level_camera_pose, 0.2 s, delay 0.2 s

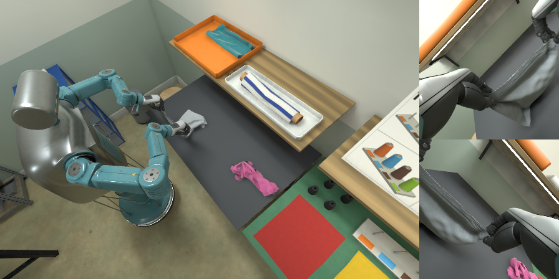R -260 893 567, 11 99 9, 76 -14 64, 0, tips 15 47 121, 22 53 124, 4 53 123. L -402 869 731, 13 99 8, -84 15 -52, 0, tips 14 -43 124, 22 -54 126, 4 -48 126. Base. Camera 1073, -11 86 50, 99 13 0
R435723392511599509576486564000t500500500i500500500m500500500 L399717433513599508416515448000t500500500i500500500m500500500 B500500500

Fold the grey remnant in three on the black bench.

R433710397515598513574480564000t504524487i497481490m501492496 L399707440517598510417520448000t506464480i497526487m501513493
